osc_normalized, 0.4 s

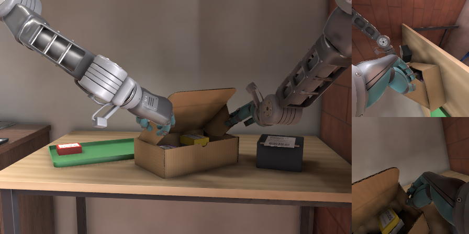R 330 -31 897, 2 86 -51, 97 10 21, 0, tips 16 38 125, 24 55 127, 6 49 123, -10 43 55. L 76 43 911, 65 52 -55, -56 82 12, 10, tips 15 -33 124, 24 -58 126, 6 -57 125, -10 -40 66. Base. Camera -621 -518 1095, 80 57 -17, 58 -81 0

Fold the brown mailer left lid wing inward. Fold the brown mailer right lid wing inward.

[0.000, 0.000, 0.000, 0.000, 0.000, 0.000, 1.00, 0.000, 0.000, 0.000, 0.000, 0.000, 0.000, 0.000, 0.000, 0.000, 0.000, 0.000, 0.000, 0.142, 0.373, 0.176, -0.380, 0.057, 0.022, 1.00, -0.003, -0.031, 0.000, 0.001, 0.033, 0.001, 0.000, 0.024, 0.001, 0.000, 0.000, 0.000, 0.000, 0.000, 0.000]
